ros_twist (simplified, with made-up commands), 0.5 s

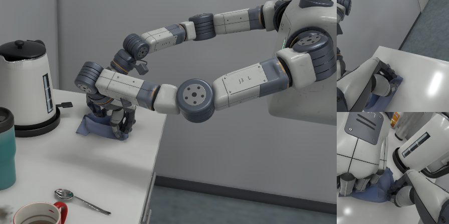R 569 17 16, 0 1 -100, 85 53 1, 0, tips 15 36 125, 21 49 125, 4 48 126, -13 47 121, -28 50 110. L 485 110 15, 1 0 -100, 53 85 0, 8, tips 15 -38 123, 21 -60 124, 4 -61 125, -12 -58 122, -28 -60 109. Camera 310 1036 628, 5 -87 -49, -99 -12 11

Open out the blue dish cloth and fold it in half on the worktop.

right_twist: {linear: {x: -0.001, y: 0.000, z: 0.043}, angular: {x: 0.00, y: 0.00, z: 0.00}}
right_gripper: {position: 0.000}
right_thumb: {thumb_x: 0.002, thumb_y: 0.014, thumb_z: -0.006}
right_index: {index_x: -0.001, index_y: -0.006, index_z: -0.001}
right_middle: {middle_x: 0.000, middle_y: -0.005, middle_z: -0.003}
right_ring: {ring_x: 0.000, ring_y: 0.000, ring_z: 0.000}
right_little: {little_x: 0.000, little_y: 0.000, little_z: 0.000}
left_twist: {linear: {x: 0.000, y: -0.001, z: 0.041}, angular: {x: 0.00, y: 0.00, z: 0.00}}
left_gripper: {position: 0.002}
left_thumb: {thumb_x: 0.000, thumb_y: -0.003, thumb_z: 0.000}
left_index: {index_x: 0.000, index_y: 0.004, index_z: 0.000}
left_middle: {middle_x: 0.000, middle_y: 0.005, middle_z: 0.000}
left_ring: {ring_x: 0.000, ring_y: 0.005, ring_z: 0.000}
left_little: {little_x: 0.000, little_y: 0.004, little_z: 0.000}
